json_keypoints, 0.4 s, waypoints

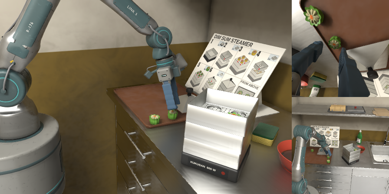R 583 -161 62, 22 -19 -96, 65 76 0, 47. Camera 84 -932 446, 41 83 -37, 90 -43 2
{"arm": {"points": [557.0, -137.6, 176.9, 561.4, -186.2, 62.2, 605.3, -135.3, 62.1]}}

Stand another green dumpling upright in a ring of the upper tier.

{"arm": {"points": [556.5, -137.2, 141.3, 561.0, -185.8, 26.6, 605.0, -134.9, 26.5]}}
